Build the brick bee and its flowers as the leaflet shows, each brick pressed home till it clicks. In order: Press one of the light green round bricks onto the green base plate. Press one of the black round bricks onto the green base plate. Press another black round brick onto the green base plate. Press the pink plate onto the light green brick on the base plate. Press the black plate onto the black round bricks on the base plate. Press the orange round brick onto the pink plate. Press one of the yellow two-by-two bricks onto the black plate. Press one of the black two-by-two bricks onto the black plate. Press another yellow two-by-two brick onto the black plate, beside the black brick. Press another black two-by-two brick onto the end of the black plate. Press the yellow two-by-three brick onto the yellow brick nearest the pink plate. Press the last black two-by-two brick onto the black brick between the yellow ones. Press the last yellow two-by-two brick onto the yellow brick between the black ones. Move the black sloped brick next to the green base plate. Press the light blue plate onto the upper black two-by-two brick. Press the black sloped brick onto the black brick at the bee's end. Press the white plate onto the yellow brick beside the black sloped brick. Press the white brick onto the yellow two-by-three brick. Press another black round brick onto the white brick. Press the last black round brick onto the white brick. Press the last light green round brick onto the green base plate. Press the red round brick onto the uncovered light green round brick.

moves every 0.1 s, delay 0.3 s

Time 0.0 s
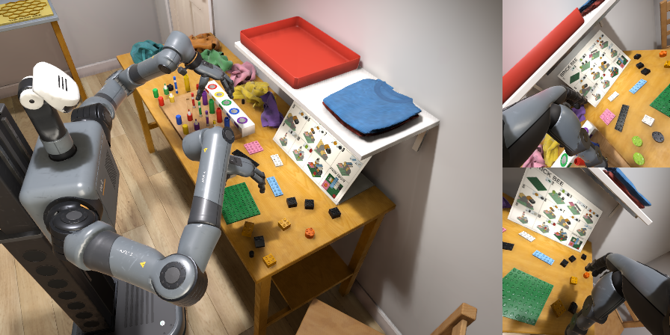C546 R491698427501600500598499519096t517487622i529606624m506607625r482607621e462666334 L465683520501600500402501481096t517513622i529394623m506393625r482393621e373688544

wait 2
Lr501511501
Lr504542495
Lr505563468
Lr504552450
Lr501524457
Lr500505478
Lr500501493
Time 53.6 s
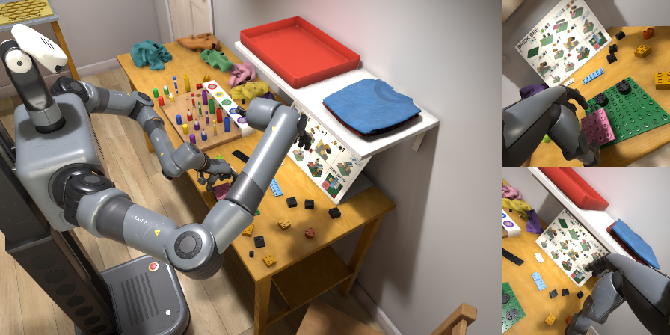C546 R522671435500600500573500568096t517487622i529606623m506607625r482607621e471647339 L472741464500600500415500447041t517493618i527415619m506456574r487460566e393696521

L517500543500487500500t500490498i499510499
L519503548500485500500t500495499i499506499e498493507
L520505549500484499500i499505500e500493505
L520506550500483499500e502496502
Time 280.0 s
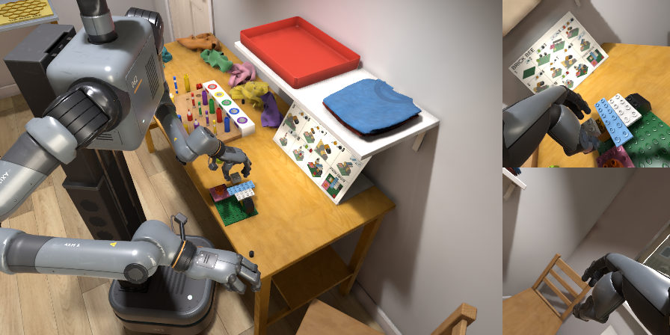C546 R493682340546588489585453478044t517516624i526577625m506577625r487540567e362639344 L485729466501600501408501460044t517484624i526423625m506423625r487460567e409683529

L510500507503500494500
L509502506502500495500
L507502504501500496500
L504501503
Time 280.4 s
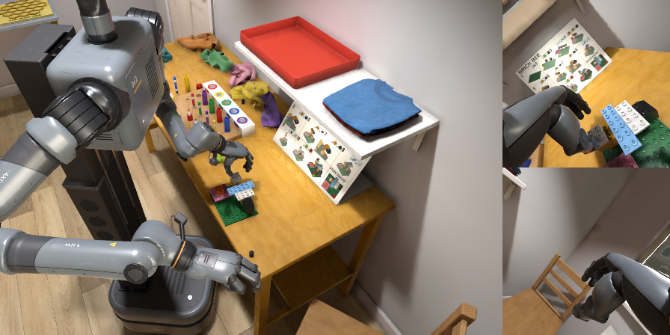C546 R493682340546588489585453478044t517516624i526577625m506577625r487540567e362639344 L488725468505600502408506460044t517484624i526423625m506423625r487460567e410683530

hold
hold
hold
hold
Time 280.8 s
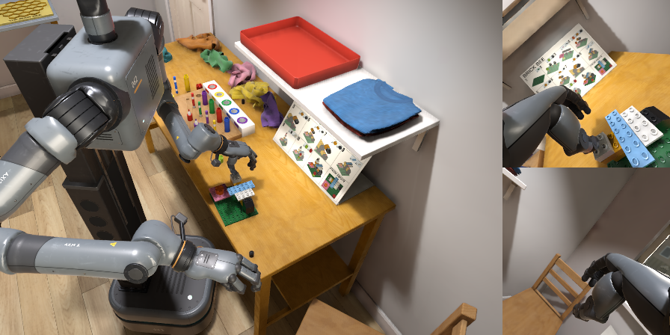C546 R493682340546588489585453478044t517516624i526577625m506577625r487540567e362639344 L491726470511599505409512460044t517484624i526423625m506423625r487460567e411683532

L499504500
L499509500
L500512499e503500501
L501513497e505501499
L500512498
L500510500t503501500
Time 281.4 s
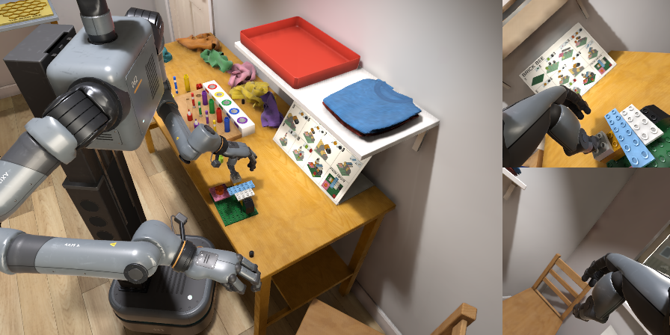C546 R493682340546588489585453478044t517516624i526577625m506577625r487540567e362639344 L491728470511599504409512460043t517483624i526423625m506423625r487460567e411683532

L500502502t504502501
L500494504t505503501
L500491502t504504501
L499493501t501501500
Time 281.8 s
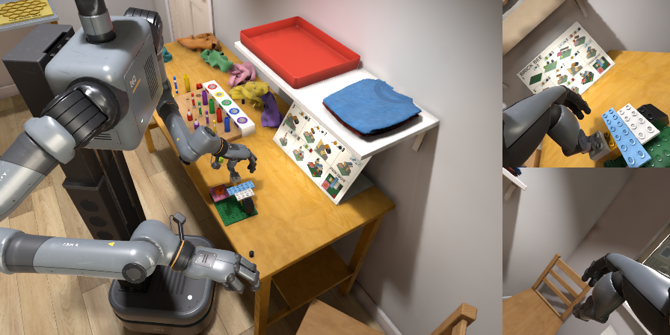C546 R492682340546588489585453478044t517516624i526577625m506577625r487540567e362639344 L491729469510599504409511461041t514481623i526423625m506423625r487460567e411683532

L499496500t499500500
hold
hold
hold
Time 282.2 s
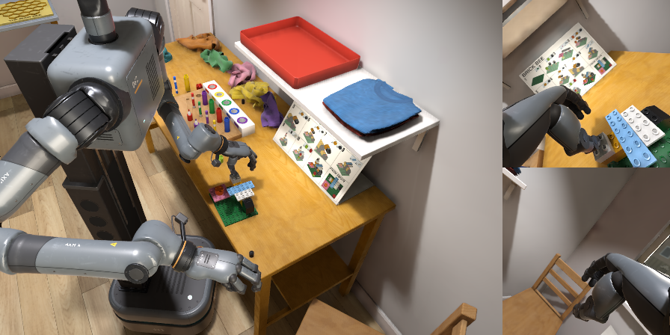C546 R493682340546588489585453478044t517516624i526577625m506577625r487540567e362639344 L491726470511599504409512460045t518484624i526423625m506423625r487460567e411683532

hold
hold
L501497487500503500500t500497500i500504500m500503500
L502495473500506501500t500495500i499506500m500506500
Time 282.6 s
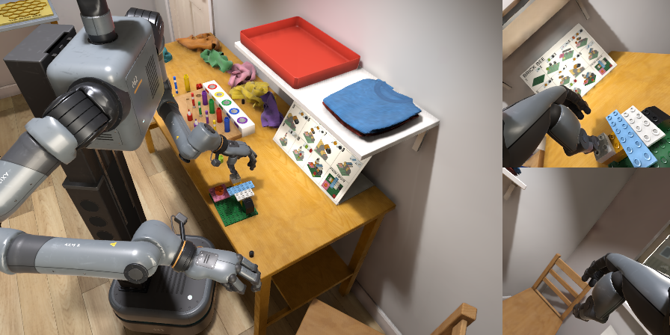C546 R493682340546588489586453478044t517516624i526577625m506577625r487540567e362639344 L491726470511599504409512460044t517484624i526423625m506423625r487460567e411683532

L504496460500511501500t500495500i499507500e519507482
L506499451500516502500t500495500m500505500e524507480
L506501448499518502500t500496500e525506479
L505503449499519502500t500496499i500503499m500503499e524504479
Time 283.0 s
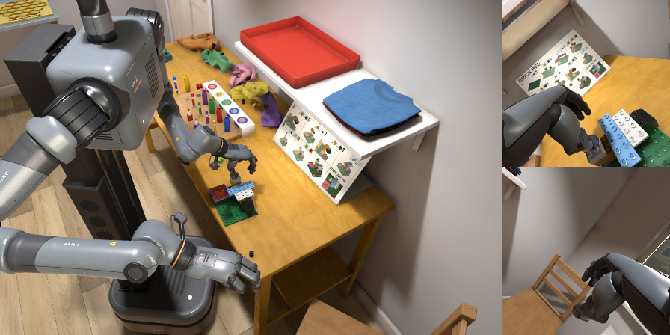C546 R493682340546588489585453478044t517516624i526577625m506577625r487540567e362639344 L492725460511599504406511469035t517480624i526428625m506428625r487460567e415685527

L505504451499519502500t500498500i500500499m500501500e524502479
L506505452499519503500e524500479
L506508452499519503500i500499500m500499500e525499479
L505510452500520503500
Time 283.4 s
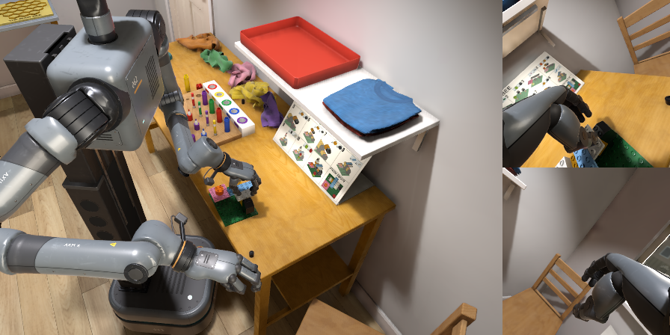C546 R493682339546588489585453478044t517516624i526577625m506577625r487540567e362639344 L494726440508600501401509492027t517476623i525432625m506432624r487460567e424686520

L505513452500520502500
L505516452500519502500
L505522456500517502500
L504527462499516502500
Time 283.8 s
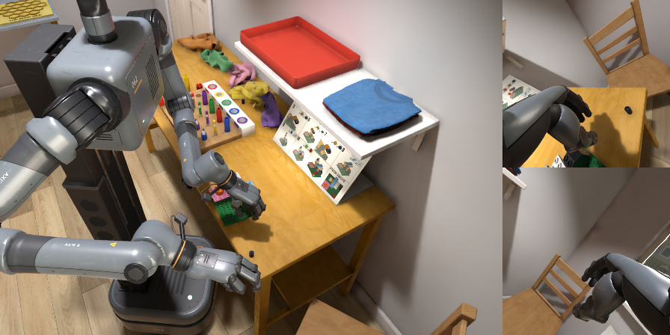C546 R493682340546588489585453478044t517516624i526577625m506577625r487540567e362639344 L497730417504600500403504525028t517476624i526431624m506431624r487460567e437686507

L503526476499512502500
L502521489499507501500
L500513497499503500500
hold
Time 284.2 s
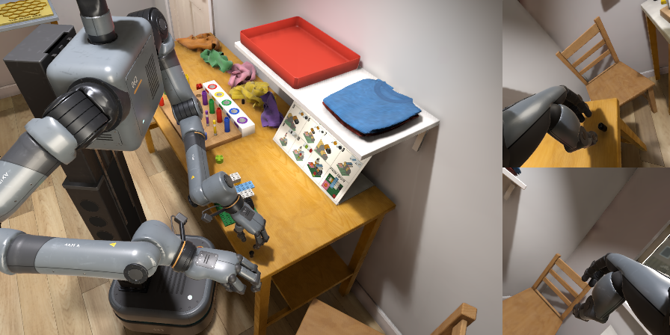C546 R493682339546588489585453478044t517516624i526577625m506577625r487540567e362639344 L498739401501600500410501544028t517476624i526431624m506431624r487460567e443683498

L500501500
L501501500500500500500
hold
hold
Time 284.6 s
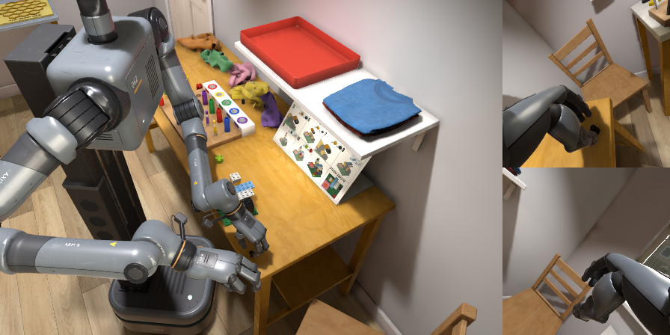C546 R493682340546588489585453478044t517516624i526577625m506577625r487540567e362639344 L498744400501600500412501548028t517476624i526431624m506431624r487460567e444683495

hold
L500505501
L500511502
L500513501e503499500
L500512501
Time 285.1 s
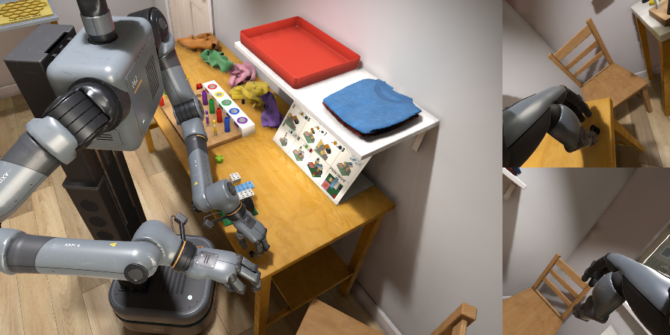C546 R493682340546588489585453478044t517516624i526577625m506577625r487540567e362639344 L499744400501600500412501548028t517476624i526431624m506431624r487460567e445683495

L500508501
hold
L500500500
hold
